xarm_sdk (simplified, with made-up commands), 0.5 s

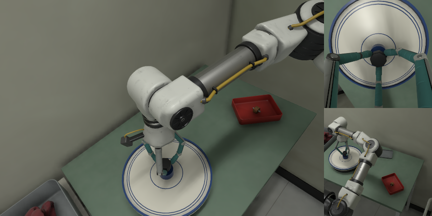R 582 118 106, 0 1 -100, 63 -78 -1, 32, tips 0 -22 199, 21 10 199, -18 13 199. Base. Camera 321 304 667, 55 -44 -71, -70 -70 -11
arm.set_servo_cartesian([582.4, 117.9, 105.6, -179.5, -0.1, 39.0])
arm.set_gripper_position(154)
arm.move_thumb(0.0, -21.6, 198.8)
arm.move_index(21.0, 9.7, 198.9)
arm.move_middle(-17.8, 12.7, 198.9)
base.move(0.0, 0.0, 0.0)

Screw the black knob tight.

arm.set_servo_cartesian([583.9, 117.6, 105.7, -179.7, 0.0, 7.8])
arm.set_gripper_position(81)
arm.move_thumb(0.0, -4.2, 193.2)
arm.move_index(-3.3, 1.8, 190.9)
arm.move_middle(1.0, -4.8, 190.8)
base.move(0.1, -0.1, 0.0)
